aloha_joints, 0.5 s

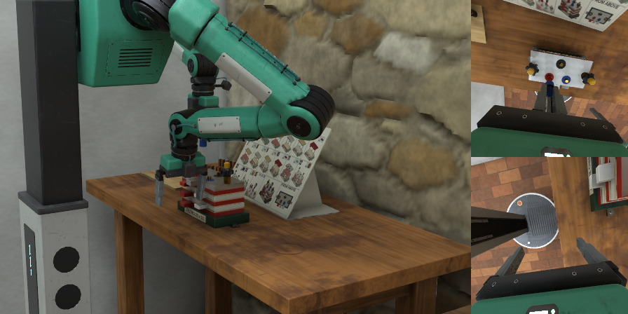R joints 48 32 -116 130 -153 72 22, 199 -65 946, -1 19 -98, 100 0 -1, 110. L joints 81 39 -114 127 65 -72 94, 385 139 1065, 0 1 -100, 0 -100 -1, 12. Torso joints 898. Base. Camera -639 -1700 1457, 51 83 -21, 85 -53 0
[1.413, 0.677, -1.988, 2.221, 1.142, -1.257, 1.637, 0.11, 0.831, 0.560, -2.031, 2.269, -2.672, 1.264, 0.384, 1.00, 0.898, 0.000, 0.000, 0.000]

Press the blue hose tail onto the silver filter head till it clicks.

[1.313, 0.489, -1.990, 2.124, 1.070, -1.258, 1.762, 0.00, 0.831, 0.560, -2.031, 2.272, -2.672, 1.266, 0.385, 1.00, 0.897, 0.000, 0.000, 0.000]
